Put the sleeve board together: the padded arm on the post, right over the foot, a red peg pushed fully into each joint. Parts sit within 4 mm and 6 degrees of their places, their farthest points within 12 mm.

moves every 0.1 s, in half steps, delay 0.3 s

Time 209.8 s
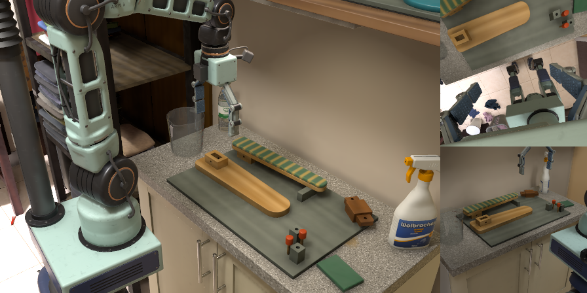C531 R497640514501600500557499418138e437550453

hold
R500504500
R500516500e500516500
R500532500e500534500
R500546500e500542500
R500550500e502542501
R500548500e502542501
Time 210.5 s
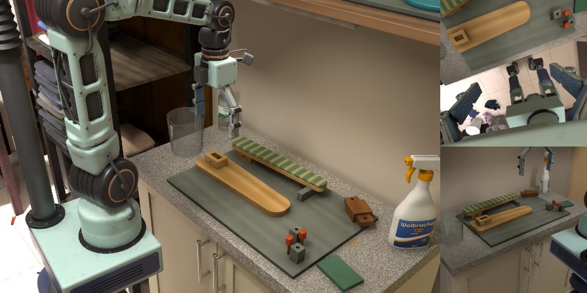C531 R497641514501600500557499418138e437551453

R500544500e500542500
R500542500e500542500
R500540500e500542500
R500540500e500542500
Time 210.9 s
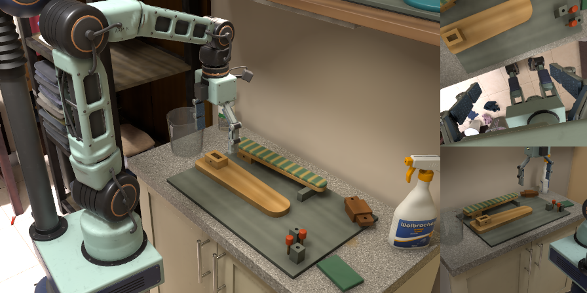C531 R497653514501600500557499418138e437560453

R500536500e498542499
R500526500e497540498
R500512500e498524499
hold
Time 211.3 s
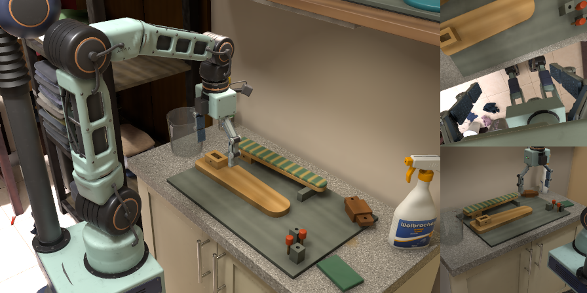C531 R497662514501600500557499418138e437569453

hold
hold
R500502500
hold
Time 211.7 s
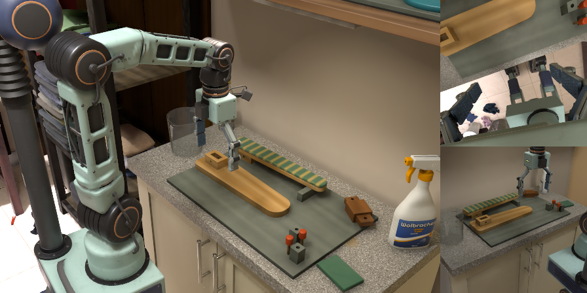C531 R497664514501600500557499418138e437575453

hold
Re506500494
hold
hold
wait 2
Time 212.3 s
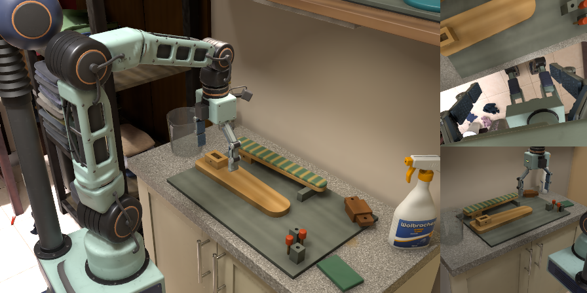C531 R497665514501600500557499418138e437574452

hold
B500496501
B501490504
B502484506
B502478508
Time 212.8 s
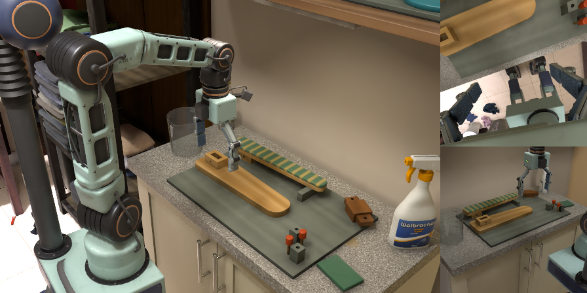C531 R497665514501600500557499418138e437574452

B502473509
B502469511
B503467512
B503466512
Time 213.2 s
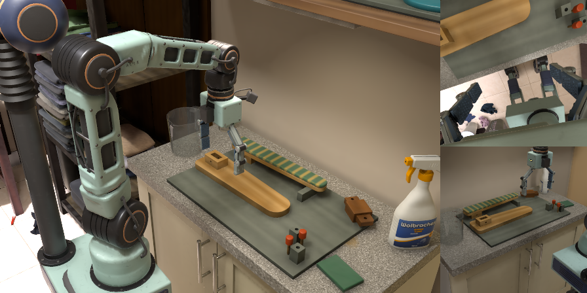C531 R501665510501600500559499419138e442574447

B503466512
B503468512
B503470511
B502474509
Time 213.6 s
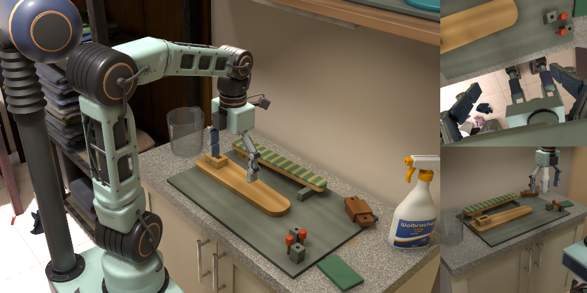C531 R508665501501600500562499421138e451574437

B502479507
B502485505
B501491503
hold
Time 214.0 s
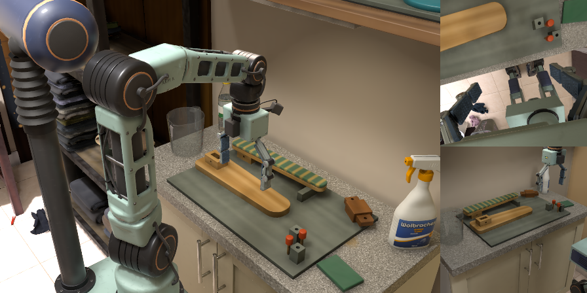C531 R515665493501600500564500423138e460574427

hold
hold
hold
hold
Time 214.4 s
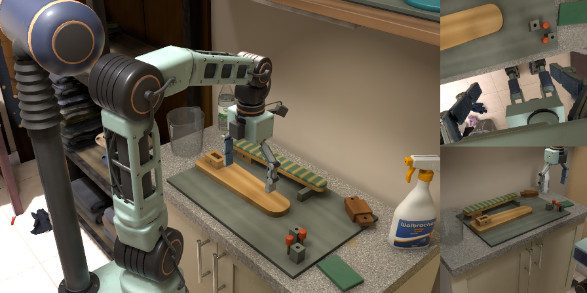C531 R517665491501600500565500424138e463574424

R512504504499496502460
R528508509497490500460
R554518518494482501460
R572524524492474504460
R585528530489470504460
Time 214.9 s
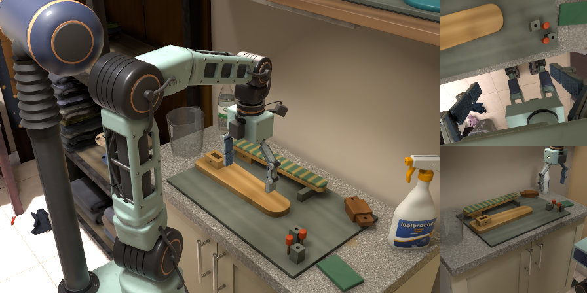C531 R517665492500600500565499424138e464574425

R590528530490470503500
R593528530492468501500
R593530530490468503500
R593530533489468502500
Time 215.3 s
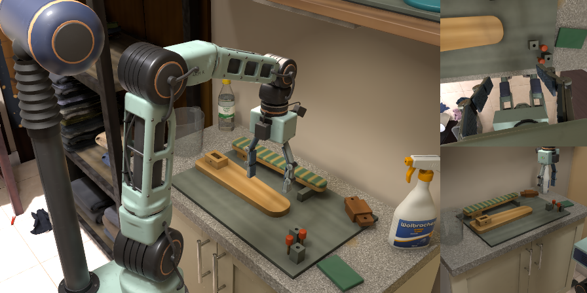C531 R530669496498600494576498435097e473576442

R593530533490468500500
R593528530492468501500
R593528530490468503500
R591530532490468503500
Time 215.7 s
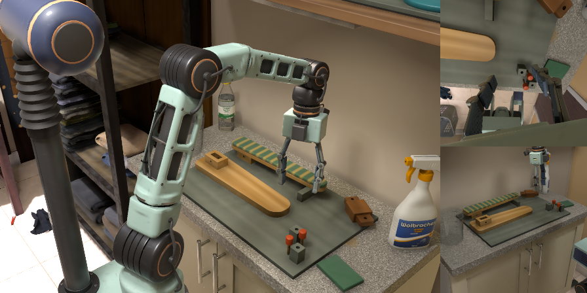C531 R550675502497599486589496455078e488584461

R591530532492468501500
R594530531492468501500
R591530529489468502500
R573534523489468502500
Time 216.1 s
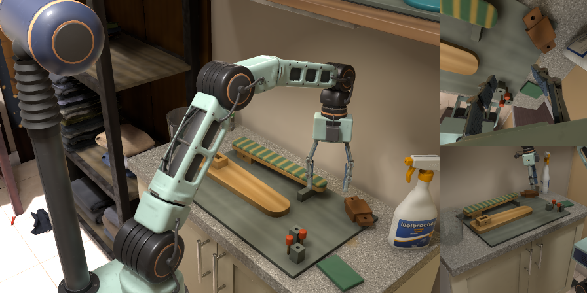C531 R573682510499597476598496482078e504598474

R550536513492472501500
R526528505496478499500
R510520500497486500500
R500508500498494499500
